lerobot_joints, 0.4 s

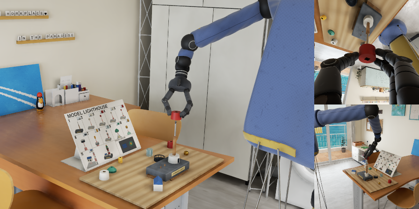R joints 106 42 -126 103 -47 32 -56, 708 -166 309, -25 43 -87, -86 -50 0, 40, tips 0 -31 176, 15 32 178, -15 30 178. Torso joints 859. Base. Camera -431 1226 834, 65 -71 -26, -73 -68 4
{"j1.pos": 105.5, "j2.pos": 41.8, "j3.pos": -125.9, "j4.pos": 102.5, "j5.pos": -46.5, "j6.pos": 31.5, "j7.pos": -56.4, "grip.pos": 26, "thumb_x.pos": 0.0, "thumb_y.pos": -31.4, "thumb_z.pos": 176.4, "index_x.pos": 15.2, "index_y.pos": 32.4, "index_z.pos": 177.9, "middle_x.pos": -15.2, "middle_y.pos": 30.4, "middle_z.pos": 177.6, "t1.pos": 858.9, "forward.pos": 0.0, "left.pos": 0.0, "turn_left.pos": 0.0}

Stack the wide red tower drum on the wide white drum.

{"j1.pos": 103.9, "j2.pos": 40.6, "j3.pos": -126.4, "j4.pos": 101.8, "j5.pos": -46.3, "j6.pos": 29.1, "j7.pos": -56.6, "grip.pos": 17, "thumb_x.pos": 0.0, "thumb_y.pos": -15.9, "thumb_z.pos": 171.7, "index_x.pos": 15.2, "index_y.pos": 18.8, "index_z.pos": 174.2, "middle_x.pos": -15.2, "middle_y.pos": 19.0, "middle_z.pos": 174.0, "t1.pos": 858.8, "forward.pos": 0.0, "left.pos": 0.0, "turn_left.pos": 0.0}
